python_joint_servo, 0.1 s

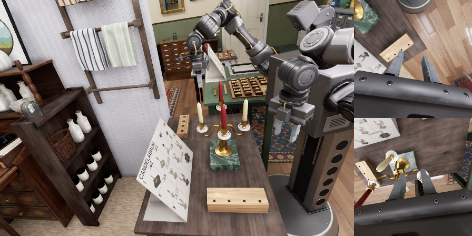R joints 146 18 -126 96 -70 52 -2, 491 -192 413, -3 1 -100, -31 -95 0, 33. L joints 153 42 -116 137 -66 44 -152, 339 258 362, -1 -3 -100, -40 92 -2, 41. Torso joints 658. Base. Camera 718 703 780, -8 -86 -51, -97 18 -15
right.servo_j([2.543, 0.312, -2.201, 1.682, -1.228, 0.911, -0.032])
right.gripper.move(0.033)
left.servo_j([2.676, 0.729, -2.033, 2.399, -1.150, 0.775, -2.647])
left.gripper.move(0.041)
torso.move(0.658)
base.move(0.000, 0.000, 0.000)

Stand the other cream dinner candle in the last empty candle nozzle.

right.servo_j([2.583, 0.383, -2.219, 1.749, -1.254, 0.904, -0.065])
left.servo_j([2.676, 0.732, -2.035, 2.399, -1.152, 0.773, -2.651])
